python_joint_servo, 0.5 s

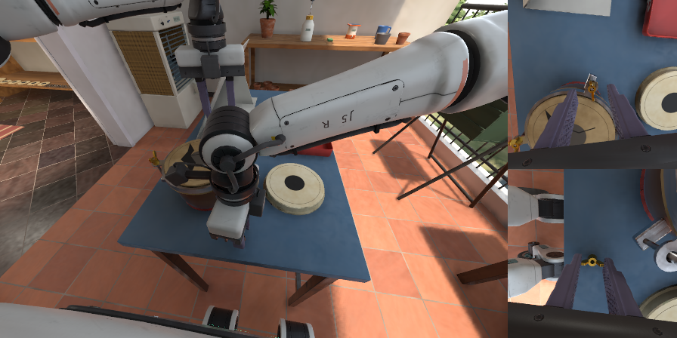R joints 114 0 -104 107 -70 70 15, 303 61 30, 0 0 -100, 100 -8 0, 33. L joints 118 24 -106 71 -65 95 -122, 533 151 168, 0 0 -100, 23 -97 0, 45. Torso joints 215. Base. Head 8 46. Camera 150 11 406, 69 10 -72, 14 -99 0
right.servo_j([1.993, 0.005, -1.824, 1.867, -1.216, 1.227, 0.258])
right.gripper.move(0.033)
left.servo_j([2.060, 0.416, -1.843, 1.241, -1.127, 1.658, -2.123])
left.gripper.move(0.045)
torso.move(0.215)
base.move(0.000, 0.000, 0.000)
head.move(0.140, 0.803)

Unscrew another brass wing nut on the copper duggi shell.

right.gripper.move(0.023)
left.servo_j([2.036, 0.422, -1.854, 1.266, -1.146, 1.631, -2.103])
